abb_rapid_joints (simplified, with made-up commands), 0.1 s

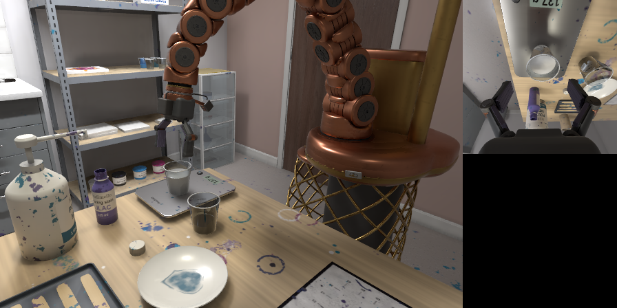R joints 21 11 -3 23 15 15 -33, 606 -154 127, 21 4 -98, -10 100 2, 96. Torso joints 569. Camera 981 467 400, -63 -69 -36, -74 67 1
MoveAbsJ [21.4,11.2,-2.9,22.6,15.2,15.4,-32.6], v10, fine, tool0;
g_MoveTo 95.7;
Set_torso [568.8];

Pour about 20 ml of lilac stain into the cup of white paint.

MoveAbsJ [19.9,11.0,2.3,22.8,13.2,13.7,-42.1], v300, fine, tool0;
